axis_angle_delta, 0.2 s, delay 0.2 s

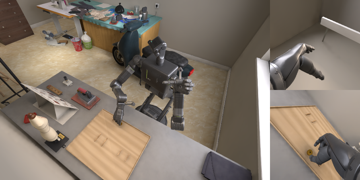R 513 15 59, 0 -1 -100, 87 49 -1, 23, tips 14 20 124, 15 74 125, 6 43 74, -10 40 66, -21 39 60. L 412 312 663, 84 -32 44, 0 -81 -58, 96, tips 15 12 123, 21 -106 124, 4 -106 125, -13 -107 122, -28 -104 102. Base. Camera 871 462 1088, -51 -44 -74, -67 74 3

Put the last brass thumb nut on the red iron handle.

right position: 0.0 -0.1 -0.6; rotation: -0.13 0.24 0.96 0.1; gripper: 2.3; thumb: 0.0 0.0 0.0; index: -0.1 0.0 0.0; middle: 0.0 0.0 0.0; ring: 0.0 0.0 0.0; little: 0.0 0.0 0.0
left position: 0.0 0.0 0.0; rotation: 0.91 -0.37 -0.20 0.1
base: 0.0 0.0 0.0
